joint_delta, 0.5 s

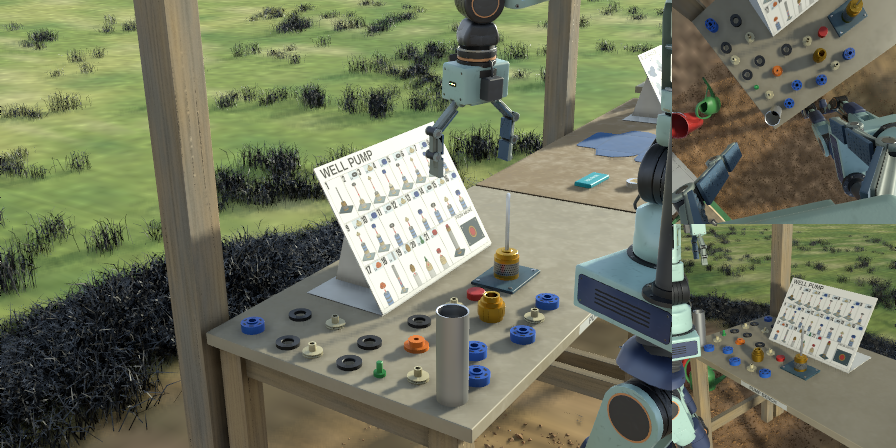R joints -103 -7 -38 108 -7 76 66, 211 308 1232, 6 0 -100, 1 -100 0, 138. Torso joints 423. Base. Camera -872 1195 1656, 81 -46 -35, -51 -86 -4

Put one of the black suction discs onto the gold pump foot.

R606527533553490405419459 B500500500
